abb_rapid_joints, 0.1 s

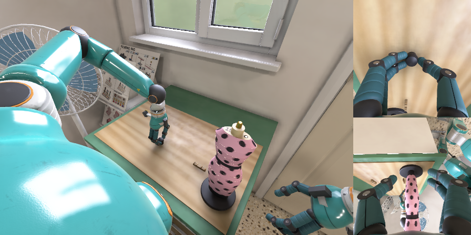R joints 73 81 -57 113 -66 62 29, 428 -180 122, -10 55 -83, -98 -19 0, 64, tips 0 -41 145, 12 40 147, -12 40 147. L joints 106 81 -109 118 -96 56 69, 421 292 33, 0 0 -100, 99 16 0, 21, tips 0 20 145, 12 -18 146, -12 -18 146. Torso joints 412. Base. Camera 118 -119 564, 55 55 -63, 71 -71 -1
T_ROB_R: MoveAbsJ [72.6,81.0,-56.8,113.1,-66.4,61.6,29.5], vmax, fine, tool0;
T_ROB_R: g_MoveTo 64.2;
T_ROB_R: Set_thumb [0.0,-41.1,145.4];
T_ROB_R: Set_index [11.5,40.1,146.7];
T_ROB_R: Set_middle [-11.5,40.3,146.7];
T_ROB_L: MoveAbsJ [106.4,81.1,-109.4,118.1,-96.0,55.9,69.1], vmax, fine, tool0;
T_ROB_L: g_MoveTo 20.7;
T_ROB_L: Set_thumb [0.0,19.8,145.1];
T_ROB_L: Set_index [11.5,-17.6,146.3];
T_ROB_L: Set_middle [-11.5,-18.5,146.4];
Set_torso [412.3];
Set_base [0.0,0.0,0.0];

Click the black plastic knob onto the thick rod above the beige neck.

T_ROB_R: g_MoveTo 64.6;
T_ROB_R: Set_middle [-11.5,40.0,146.7];
T_ROB_L: MoveAbsJ [107.1,81.6,-109.0,118.7,-95.3,56.8,69.1], vmax, fine, tool0;
T_ROB_L: g_MoveTo 6.0;
T_ROB_L: Set_thumb [0.0,11.8,142.4];
T_ROB_L: Set_index [11.5,-11.1,144.6];
T_ROB_L: Set_middle [-11.5,-12.4,144.5];
Set_base [0.1,0.0,0.0];
